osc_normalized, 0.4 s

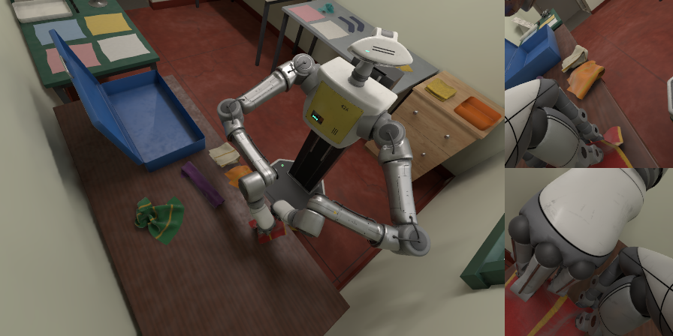R 617 146 875, 1 1 -100, 11 99 1, 0, tips 17 39 134, 26 53 135, 6 53 135, -11 47 60. L 534 155 876, 0 -1 -100, 11 99 -1, 0, tips 16 -37 135, 26 -52 135, 7 -54 136, -11 -47 60. Base. Camera 937 251 1776, -44 -32 -84, -74 66 14

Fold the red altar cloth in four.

[-0.001, -0.001, 0.157, 0.000, 0.000, 0.000, 1.00, 0.000, 0.000, 0.000, 0.000, 0.000, 0.000, 0.000, 0.000, 0.000, 0.000, 0.000, 0.000, -0.003, 0.001, 0.151, 0.000, 0.000, 0.000, 1.00, 0.000, 0.000, 0.000, 0.000, 0.000, 0.000, 0.000, 0.000, 0.000, 0.000, 0.000, 0.000, 0.000, 0.000, 0.000]
